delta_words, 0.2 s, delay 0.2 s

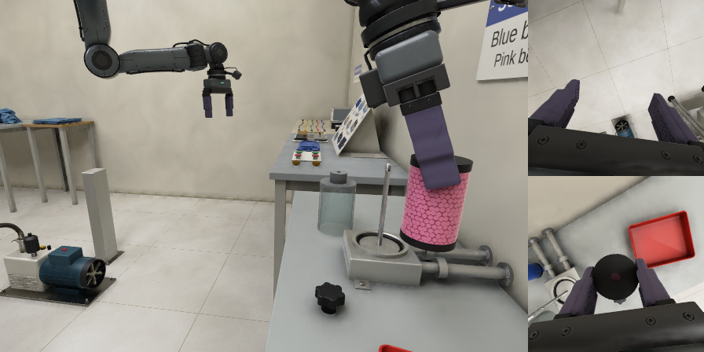R 177 72 293, 32 93 -17, -45 0 -89, 52. L -166 77 1130, 4 100 -4, -63 -1 -78, 94. Base. Camera 297, 0 27 96, 100 0 0

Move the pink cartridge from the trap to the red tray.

R left 12 down 48 near 88 cw 9 close 10 L right 0
